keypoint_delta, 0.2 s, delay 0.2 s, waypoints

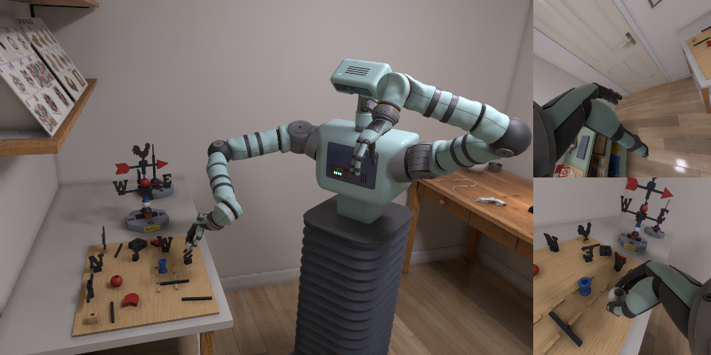R -230 699 1231, -44 86 -24, -44 3 90, 25, tips 13 19 104, 18 56 105, 3 56 105. L 246 305 939, 0 100 0, 63 0 78, 81, tips 13 10 103, 18 -89 104, 3 -90 105. Base. Camera 807, 1 34 94, 100 -4 0

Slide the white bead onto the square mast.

R467422551494499511510501486t501515497i500492498m500495499 L500500501499500499499499499 B500501500
